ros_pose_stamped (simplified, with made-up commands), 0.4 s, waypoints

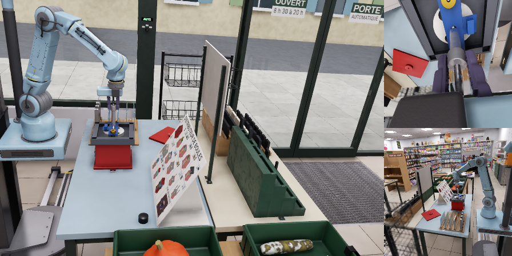R 427 -183 1070, 1 -1 -100, -100 3 -1, 24. Base. Camera 433 -1578 1625, 22 88 -42, 98 -20 9
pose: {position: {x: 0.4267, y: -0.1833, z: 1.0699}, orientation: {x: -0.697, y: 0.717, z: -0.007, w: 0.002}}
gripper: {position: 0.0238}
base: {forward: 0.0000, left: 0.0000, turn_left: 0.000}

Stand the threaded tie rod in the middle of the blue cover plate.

pose: {position: {x: 0.4269, y: -0.1833, z: 1.0614}, orientation: {x: -0.696, y: 0.718, z: -0.007, w: 0.002}}
gripper: {position: 0.0000}
base: {forward: 0.0000, left: -0.0001, turn_left: 0.000}
